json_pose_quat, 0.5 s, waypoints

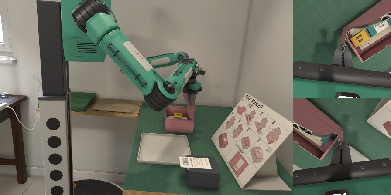R 578 -64 185, 22 13 -97, 57 -82 2, 2. L 633 205 181, 15 -21 -96, -85 -53 -2, 2. Base. Camera 134 -1263 577, 16 94 -29, 99 -15 5
{"right": {"position": [0.578, -0.064, 0.185], "rotation": [0.029, -0.945, -0.300, -0.126], "gripper": 0.002}, "left": {"position": [0.633, 0.205, 0.181], "rotation": [0.056, 0.866, -0.482, 0.120], "gripper": 0.002}, "base": [0.000, 0.000, 0.000]}

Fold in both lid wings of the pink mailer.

{"right": {"position": [0.568, -0.037, 0.184], "rotation": [-0.007, -0.990, 0.015, -0.143], "gripper": 0.000}, "left": {"position": [0.614, 0.185, 0.180], "rotation": [0.022, 0.973, -0.181, 0.139], "gripper": 0.000}}
